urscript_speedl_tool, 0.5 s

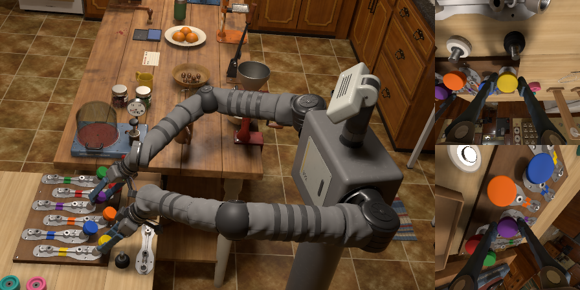R -294 1322 1239, -57 82 -1, -65 -46 -61, 46. L -239 1322 1043, -58 82 0, -15 -11 -98, 46. Camera 1346, 6 65 76, 100 -9 0

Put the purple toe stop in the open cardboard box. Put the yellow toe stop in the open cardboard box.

speedl(in_tool([0.001, 0.001, 0.000, 0.00, 0.00, -2.19]), a=5) # right
rq_move(179) # right
speedl(in_tool([0.000, 0.000, 0.000, -0.01, 0.00, -2.20]), a=5) # left
rq_move(179) # left
